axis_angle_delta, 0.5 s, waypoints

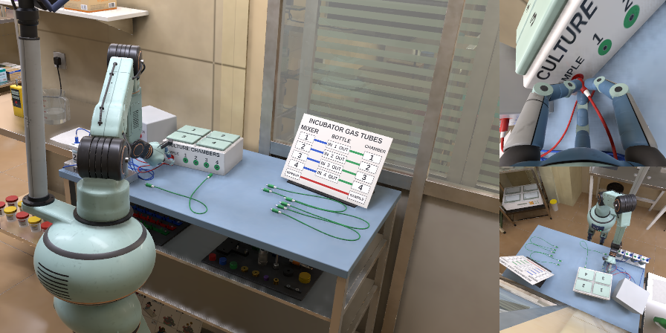R 558 218 38, 86 0 -51, -49 -24 -84, 7, tips 0 -10 143, 10 6 145, -11 6 146. Base. Camera -963 -968 897, 80 43 -42, 49 -87 5

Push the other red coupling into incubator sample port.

position: 1.4 0.1 -0.2; rotation: 0.61 -0.13 -0.78 0.1; gripper: 0.8; thumb: 0.0 1.4 -0.8; index: -2.4 -1.4 -1.7; middle: 2.4 -1.4 -1.7
base: 0.0 0.0 0.0
